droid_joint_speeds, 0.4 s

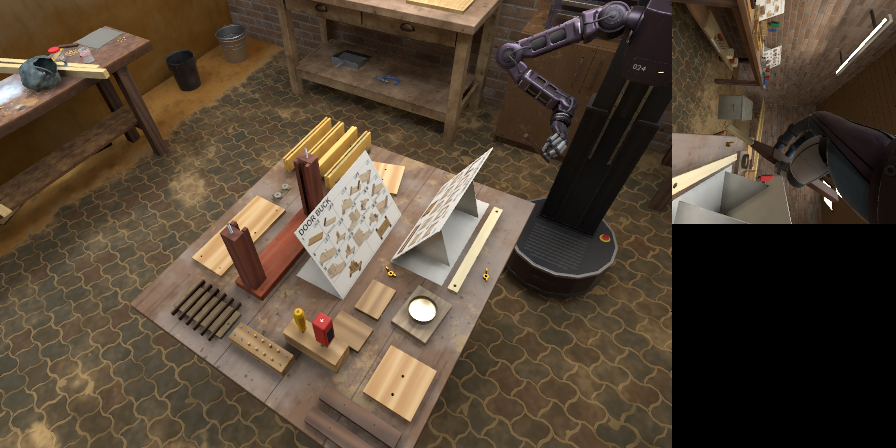R joints 41 62 -100 133 -49 -72 55, 409 -173 224, 76 -36 -54, 60 72 36, 8, tips 8 31 102, 21 49 104, 1 52 105, -8 34 48, -16 30 49. Torso joints 810. Base. Camera 1672 -68 1232, -49 -41 -77, -57 82 -8

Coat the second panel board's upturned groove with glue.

[0.00, 0.00, 0.00, 0.00, 0.00, 0.00, 0.00, 1.00, 0.000, 0.000, 0.000, 0.000, 0.000, 0.000, 0.000, 0.000, 0.000, 0.000, 0.000, 0.000, 0.000, 0.000, 0.000, 0.000, 0.037, 0.235, -0.147]
